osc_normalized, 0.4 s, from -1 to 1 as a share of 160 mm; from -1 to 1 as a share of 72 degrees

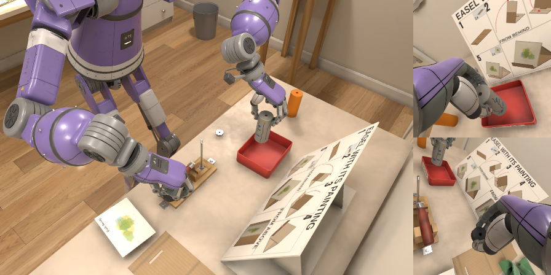R 559 -278 182, 0 0 -100, 72 70 0, 26, tips 16 25 124, 24 65 125, 6 66 125, -10 43 56. L 556 93 160, 0 0 -100, -92 -40 0, 35, tips 16 -21 124, 24 -71 125, 7 -71 125, -10 -43 56. Base. Camera 887 -520 803, -46 50 -74, 72 69 2

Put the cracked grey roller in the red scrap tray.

[0.000, 0.000, 0.000, 0.000, 0.000, 0.000, 0.78, 0.000, 0.000, 0.000, 0.000, 0.000, 0.000, 0.000, 0.000, 0.000, 0.000, 0.000, 0.000, 0.022, 0.034, -0.024, 0.000, 0.000, 0.000, 0.58, 0.000, 0.000, 0.000, 0.000, 0.000, 0.000, 0.000, 0.000, 0.000, 0.000, 0.000, 0.000, 0.000, 0.000, 0.000]
